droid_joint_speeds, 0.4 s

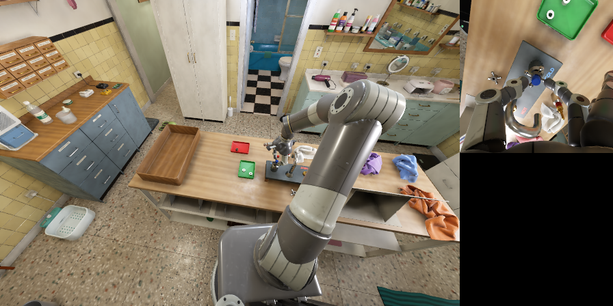R joints 38 39 24 106 -35 47 -25, 564 -177 170, 0 0 -100, 98 19 0, 30, tips 0 -27 176, 30 125 157, 0 26 178, -30 125 157. Torso joints 921. Base. Camera 17 151 925, 63 -4 -77, -7 -100 0

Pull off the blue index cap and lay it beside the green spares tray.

[-0.01, 0.03, -0.01, -0.01, -0.01, -0.02, 0.02, 0.80, 0.000, 0.000, 0.000, 0.000, 0.000, 0.000, 0.000, 0.000, 0.000, 0.000, 0.000, 0.000, 0.000, 0.000, 0.000, 0.000]
